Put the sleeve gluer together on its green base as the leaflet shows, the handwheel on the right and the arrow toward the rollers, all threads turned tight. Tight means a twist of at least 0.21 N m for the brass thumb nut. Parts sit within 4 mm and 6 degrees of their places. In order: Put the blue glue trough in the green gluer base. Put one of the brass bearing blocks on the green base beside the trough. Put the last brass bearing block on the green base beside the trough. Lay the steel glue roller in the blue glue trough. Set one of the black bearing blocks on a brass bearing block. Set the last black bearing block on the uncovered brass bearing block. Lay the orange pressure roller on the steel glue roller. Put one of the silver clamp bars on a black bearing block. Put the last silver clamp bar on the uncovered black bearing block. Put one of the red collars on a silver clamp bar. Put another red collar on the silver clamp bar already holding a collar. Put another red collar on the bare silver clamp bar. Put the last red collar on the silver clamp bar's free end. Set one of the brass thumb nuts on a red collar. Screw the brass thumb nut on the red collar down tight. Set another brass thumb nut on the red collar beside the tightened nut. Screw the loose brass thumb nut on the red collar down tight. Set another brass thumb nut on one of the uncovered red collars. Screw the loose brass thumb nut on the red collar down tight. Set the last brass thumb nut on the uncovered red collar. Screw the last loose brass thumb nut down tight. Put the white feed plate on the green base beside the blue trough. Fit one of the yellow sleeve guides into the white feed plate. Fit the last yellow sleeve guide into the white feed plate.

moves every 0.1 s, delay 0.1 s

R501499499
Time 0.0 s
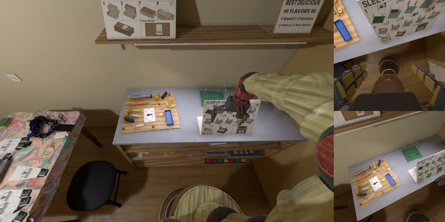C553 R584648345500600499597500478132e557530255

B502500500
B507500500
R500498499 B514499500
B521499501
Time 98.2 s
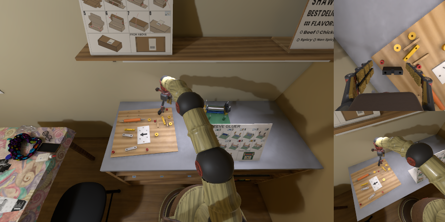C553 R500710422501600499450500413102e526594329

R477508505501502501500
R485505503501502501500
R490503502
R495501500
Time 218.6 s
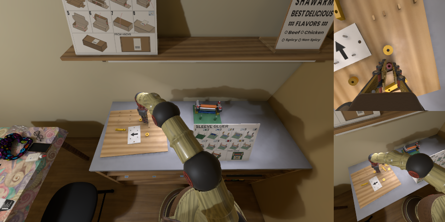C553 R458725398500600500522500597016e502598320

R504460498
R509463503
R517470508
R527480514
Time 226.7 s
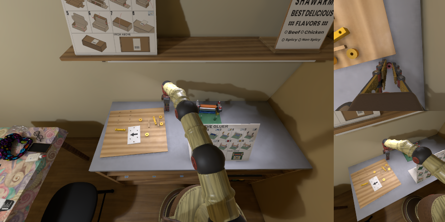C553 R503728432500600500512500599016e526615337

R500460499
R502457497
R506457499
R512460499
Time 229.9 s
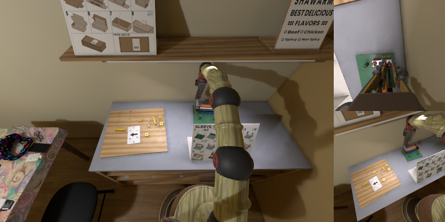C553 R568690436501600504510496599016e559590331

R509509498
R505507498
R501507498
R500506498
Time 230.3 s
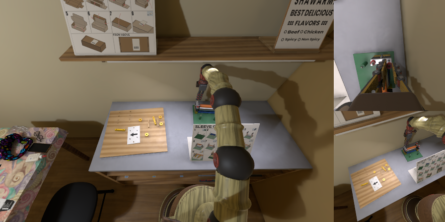C553 R570694436501600505510495599016e560591332

R500506498
R501505499
R501503498
hold
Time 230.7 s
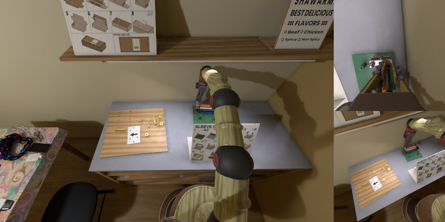C553 R570697436501600505510495599016e560593332

hold
hold
hold
hold
R500501497
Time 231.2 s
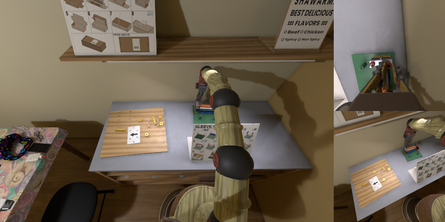C553 R570698436501600505510495599016e560593332

R500505496
R500508496
R500509497
R500508499497500501500
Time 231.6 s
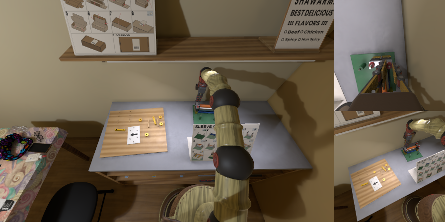C553 R570700436501600505510495599016e560593332

R501506500495500501500
R501507500496500501500
R501505499498500500500
R501502498
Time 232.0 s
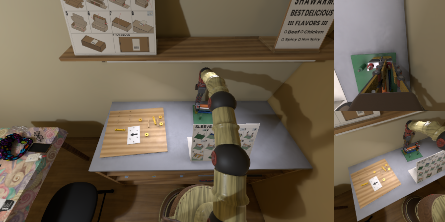C553 R570703436500600500510500600016e561600335

R500501498
hold
hold
R500501498500500500511
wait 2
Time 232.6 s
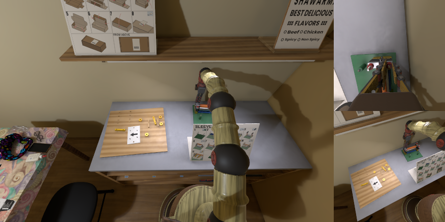C553 R570703437500600500510500600016e560601336

hold
hold
hold
R501498497
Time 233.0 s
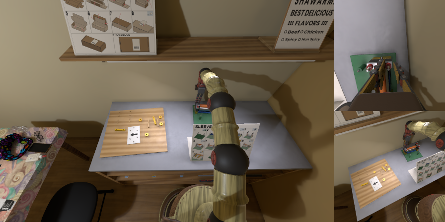C553 R570704436500600500510500600027e560601336

hold
hold
R501486498
R501474498
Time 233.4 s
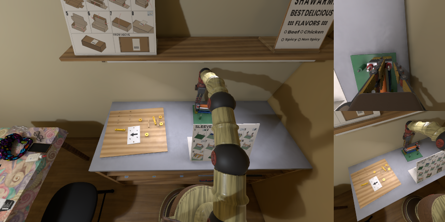C553 R570704436500600499510501600028e560601336

R499464498
R496468494500500500519
R489475489
R481485483
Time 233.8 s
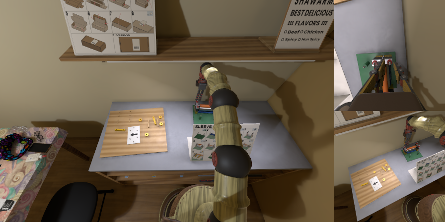C553 R569692435500600500510500600028e560594333

R470493475
R463497469
R458498464
R456498463
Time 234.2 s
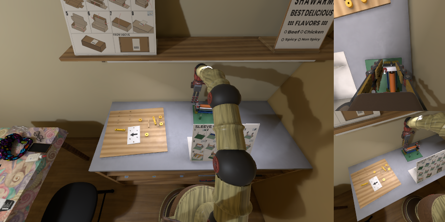C553 R556690425500600500510500600045e554583327

R454499463
R453500464
R452501468
R450503472
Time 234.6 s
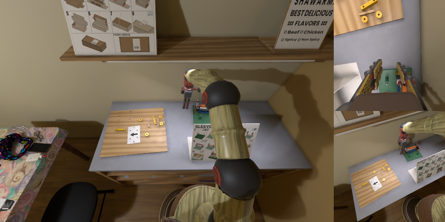C553 R537690412501600500510500600047e545571318

R448506476
R446508480
R445509486500500501500
R444511490
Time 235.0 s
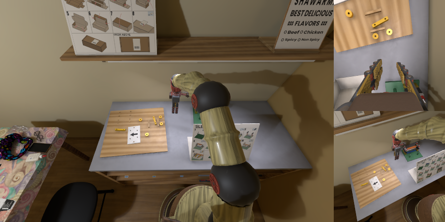C553 R516693403501600500510500600047e535568314

R444512494
R444513496
R444513498
R445514498
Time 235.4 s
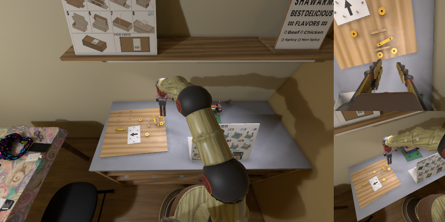C553 R493699401501600500510500600047e524573315

R445513498
R445513498
R446513498
R449512498
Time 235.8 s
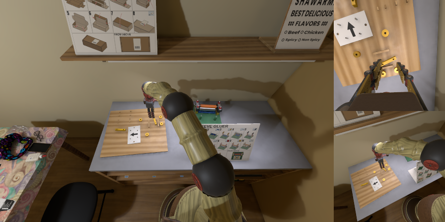C553 R470705401501600500510500600047e512583317

R456511498
R462508498
R470506498
R475505498
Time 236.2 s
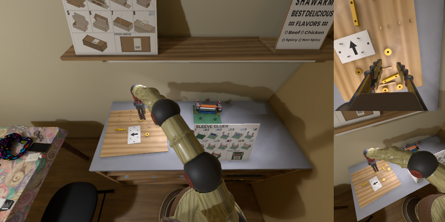C553 R453710401501600500510500600047e502593318

R483503499
R488502498
hold
hold
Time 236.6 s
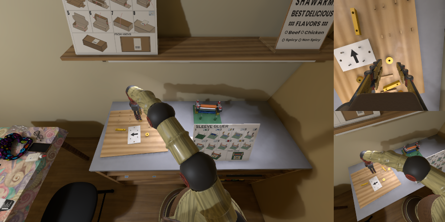C553 R446712401501600500510500600047e498598318

hold
R501497499
hold
hold
hold
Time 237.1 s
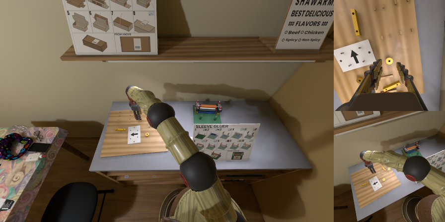C553 R446712401500600500510500600047e497598319

hold
R501508499
R500519499
R500526499
R500523499
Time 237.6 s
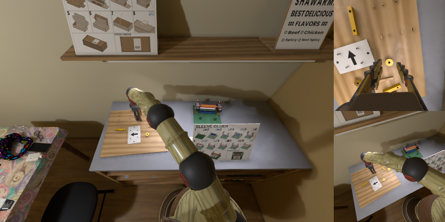C553 R445718401501600500510500600047e497601320

R501517499
R502511498
R501504498
R501500498
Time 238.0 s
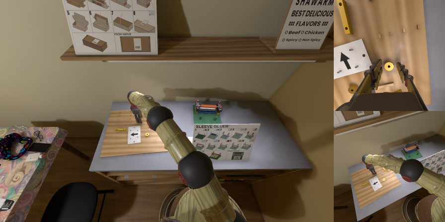C553 R446725401500600500510500600047e496606321

hold
R501498499500500501460
R501498498500500501460
R501498498500500500460
hold
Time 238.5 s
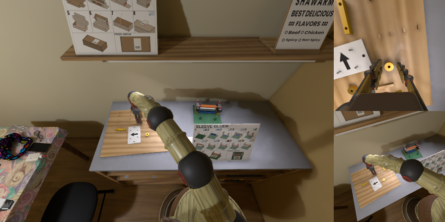C553 R446725401500600500510500600047e496606321

R501497499500500500460
R501498499500500500461
hold
R501498498
